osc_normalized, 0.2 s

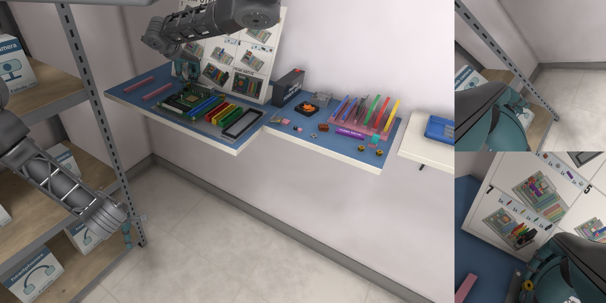R 529 14 912, 0 0 -100, 83 -56 0, 15, tips 15 32 124, 23 61 125, 7 63 126, -10 40 65. L 75 111 632, -1 0 -100, -88 -48 1, 96, tips 15 12 123, 21 -106 124, 4 -106 125, -13 -107 122. Camera -371 -267 1364, 76 11 -64, 15 -99 0

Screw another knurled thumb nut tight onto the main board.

[-0.004, 0.005, 0.002, 0.003, 0.002, 0.661, 0.69, 0.000, 0.007, 0.000, 0.003, -0.007, -0.003, -0.003, -0.019, -0.003, 0.000, 0.000, 0.000, 0.000, -0.001, 0.000, 0.000, 0.000, 0.000, -1.00, 0.000, 0.000, 0.000, 0.000, 0.000, 0.000, 0.000, 0.000, 0.000, 0.000, 0.000, 0.000]
